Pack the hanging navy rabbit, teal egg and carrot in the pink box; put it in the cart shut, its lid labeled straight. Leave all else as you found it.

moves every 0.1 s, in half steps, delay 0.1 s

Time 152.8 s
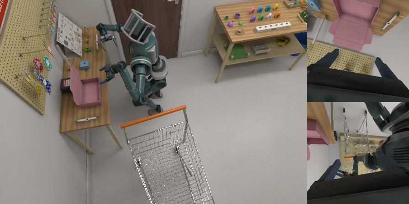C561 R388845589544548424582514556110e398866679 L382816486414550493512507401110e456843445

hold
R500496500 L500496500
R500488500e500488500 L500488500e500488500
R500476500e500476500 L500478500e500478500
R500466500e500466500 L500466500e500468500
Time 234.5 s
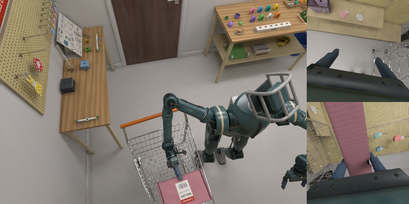C561 R526823295531505405501400495064e513766399 L695835285505587451401500490110e758802343

R500554500e495550496 L500556500e501550503
R500548500e497546497 L500550500e501546503
R500540500e500542500 L502542501e500542500
R500540500e501542503 L501540503e500542500
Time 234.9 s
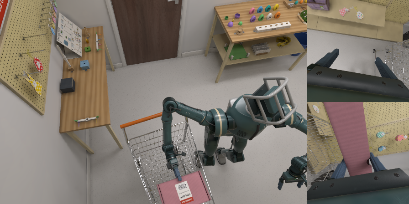C561 R526834295531505405501400495064e513776398 L695846285505587451401500490110e758813343

R502544501e499544502 L499544502e500544500
R500542500e499542502 L500542500e500542500
R500538500e501540503 L500540500e500540500
R500534500e503538503 L500536500e500540500
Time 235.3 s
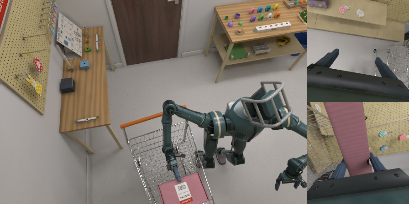C561 R526843295531505405501400495064e513786398 L695855285505587451401500490110e758822343

R500526500e506534507 L500528500e499536497
R500514500e504520506 L500514500e498522499
hold
L500500500
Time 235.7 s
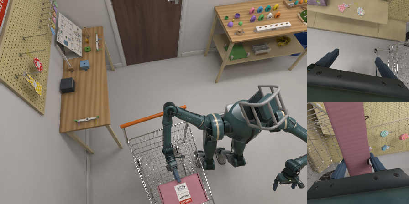C561 R526849295531505405501400495064e514792399 L695861285505587451401500490110e758829343

hold
R500500500
R499500502
R498538514504500502500
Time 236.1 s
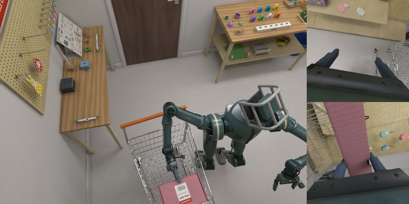C561 R526849295531505405501400495064e513792399 L695861285505587451401500490110e758829343

R496592529512500503500
R494626532515498505500
R496634529517498506500e474550455
R497636521519500506500e476560452
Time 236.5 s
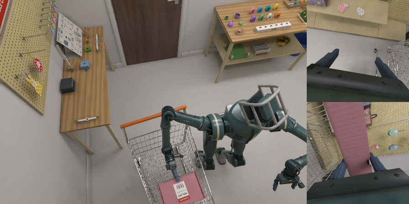C561 R525869300531514406504401486064e510797393 L695861285505587451401500490110e758829343

R500634511519500506500
R502636501519500506500
R503638497521500507500
R504638495521500507500
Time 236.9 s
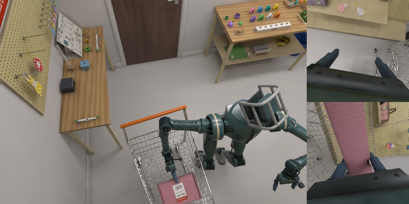C561 R525899301530529409509404472064e506811380 L695861285505587451401500490110e758829343

R503636493521500507500
R502634490521500507500
R504630486521500507500
R504616491515500505500
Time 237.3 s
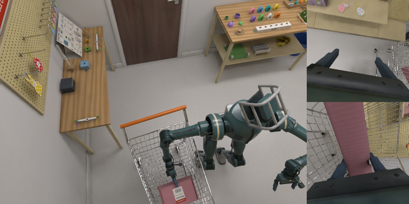C561 R525929299528545415514411457064e507829365 L695861285505587451401500490110e758829343

R503598497e534580449
R500564500e527558469
R501524498
hold
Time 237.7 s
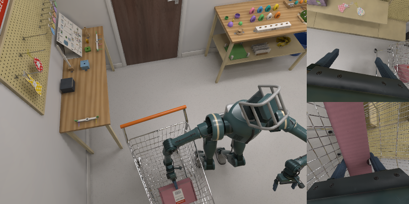C561 R526947298527550418516413452064e513845355 L695861285505587451401500490110e758829343

hold
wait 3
R499498502
hold
hold
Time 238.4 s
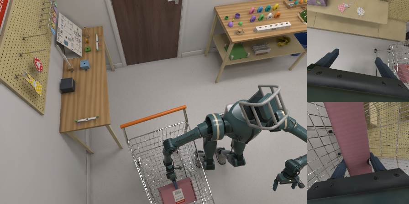C561 R526947298527550418516413452064e513845355 L695861285505587451401500490110e758829343

hold
R500500500
R500504500
R500508500
R500510500
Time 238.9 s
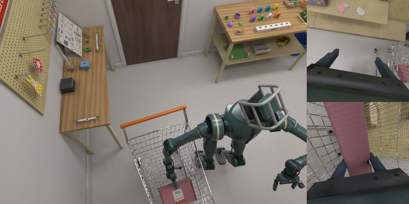C561 R526948299527550418516413452064e513846355 L695861285505587451401500490110e758829343

R501512498
R501512498
R500510500
R500510500
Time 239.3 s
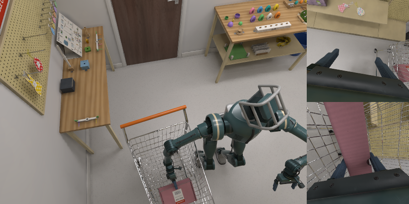C561 R526950298527550418516413453064e515849354 L695861285505587451401500490110e758829343

R500512500
R501498503500500500500
hold
hold
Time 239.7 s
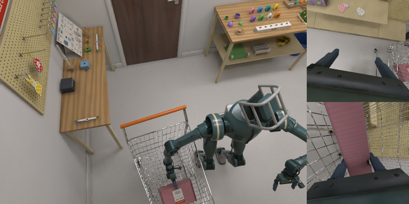C561 R526951299527549417515413453063e516850354 L695861285505587451401500490110e758829343

hold
R498498499500500500504
hold
R500498500500500500540
R501492498500500500540
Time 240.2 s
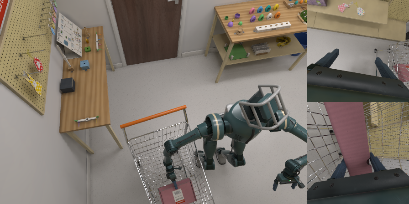C561 R526951298527550418516413452063e515849354 L695861285505587451401500490110e758829343

R502488496502500501540
R502496496507500503536
R502504496513500506500
R499512497515500505500
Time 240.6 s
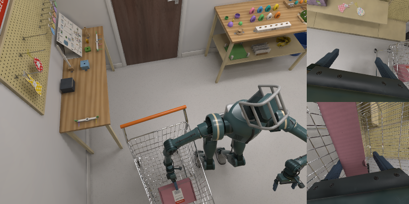C561 R526949298527552419516415450092e514847354 L695861285505587451401500490110e758829343

R500518500515500505500
R499526502515500505500
R498530504513500506500
R498532504511500505500
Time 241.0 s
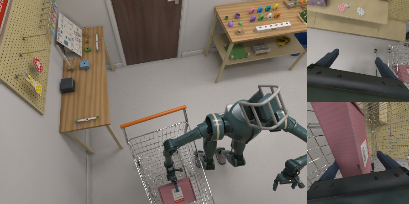C561 R526953298525562426519422441110e514846353 L695861285505587451401500490110e758829343

R499534506509500504500
R499534506506500501500
R497526507504500500500
R497514512504500502500
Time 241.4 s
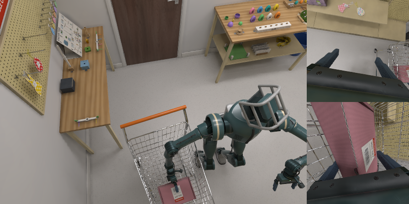C561 R526960299523568430521426436110e516850351 L695861285505587451401500490110e758829343

R495506515505500502500
R494502517507500503500
R493502516509500504500
R493502516509500504500
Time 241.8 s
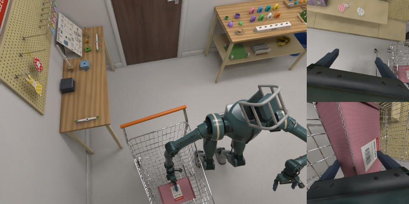C561 R525963302522571433522429433110e516850352 L695861285505587451401500490110e758829343

R493502521508500501500
R490504531508500501500
R490504531507500503500
R494502517
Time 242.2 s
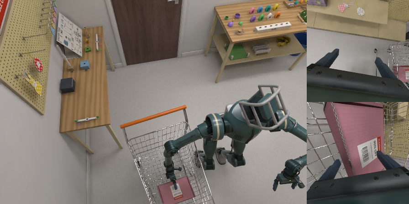C561 R523963307521575438524434428110e515848353 L695861285505587451401500490110e758829343

R498500504502500501500
hold
hold
hold
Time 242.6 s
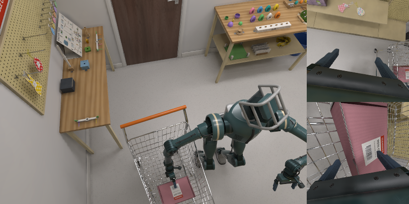C561 R522964309520577439524436427110e515847354 L695861285505587451401500490110e758829343

hold
R501500498
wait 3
R500460504
R498418510498500499500
R494394508489502495500
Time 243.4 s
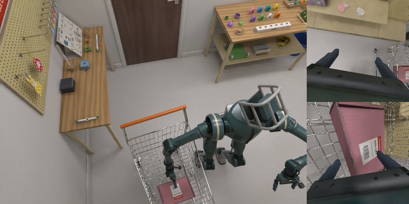C561 R522958309520577439524436427110e513844355 L695861285505587451401500490110e758829343

R499386502479500493500
R502374495467500490500
R504366491460500486500
R504364486461500484500
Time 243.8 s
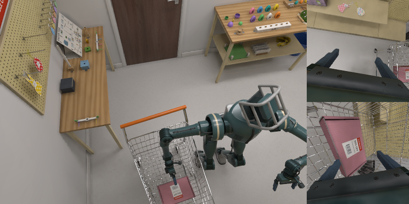C561 R522932309523564426520423440110e506827367 L695861285505587451401500490110e758829343

R505364485466498487500e497436560
R506366483472500489500e503434572
R505366480475500491500
R505368478479500493500
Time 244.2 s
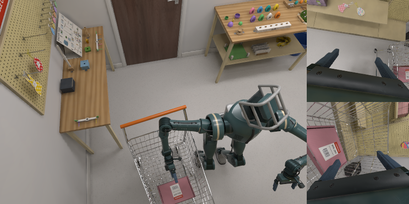C561 R523903306527543414513410459110e506812380 L695861285505587451401500490110e758829343

R506370476483500494500
R506370476483500494500
R505370478483500494500e527446552
R506368476483500494500e531450549
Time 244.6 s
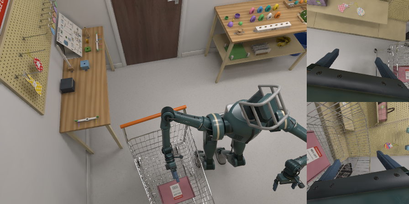C561 R524875301529530409509405471110e510798393 L695861285505587451401500490110e758829343

R505378478485500493500e529456542
R504426486491500496500e518474523
R502474496
hold
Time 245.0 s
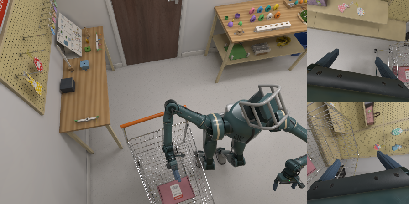C561 R526854298530522407507402479110e515789401 L695861285505587451401500490110e758829343

hold
hold
hold
hold
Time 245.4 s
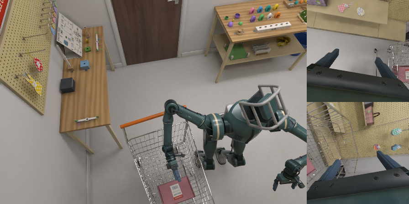C561 R526854298530521407506402480110e516789401 L695861285505587451401500490110e758829343

hold
hold
hold
hold
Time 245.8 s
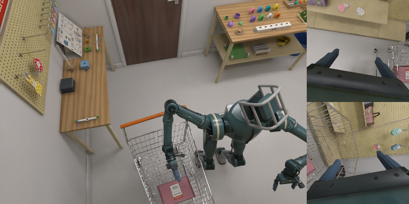C561 R525854298530521407506402480110e516789401 L695861285505587451401500490110e758829343

done
